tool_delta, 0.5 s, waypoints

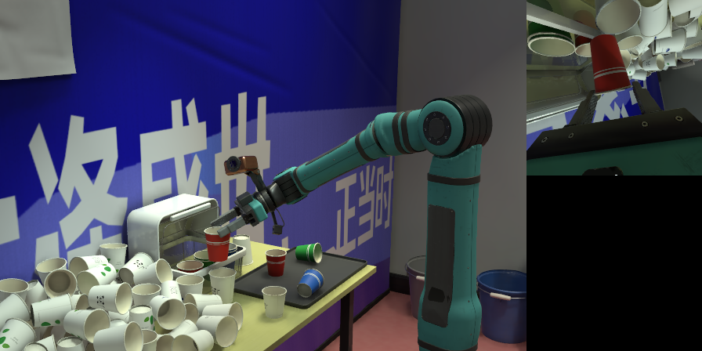R -116 550 1747, -86 44 -27, 31 1 -95, 63. Camera 1462, 0 23 97, 100 0 0

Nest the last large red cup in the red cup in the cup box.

R480455566499500500499
